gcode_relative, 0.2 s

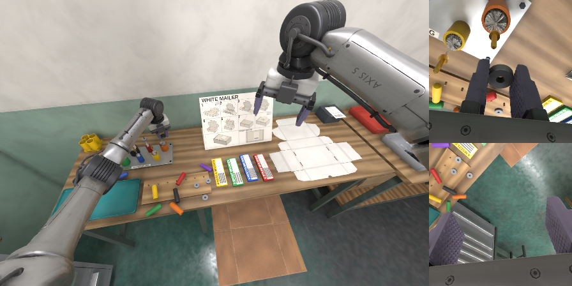R 582 19 491, 0 0 -100, 0 -100 0, 94. L 619 510 154, 0 -1 -100, 83 -56 0, 26. Camera 230 33 740, 59 27 -76, 42 -91 0

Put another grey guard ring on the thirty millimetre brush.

T2 G91 G1 X3.5 Y21.3 Z7.3 A-0.4 B0.0 C3.2 S16.3
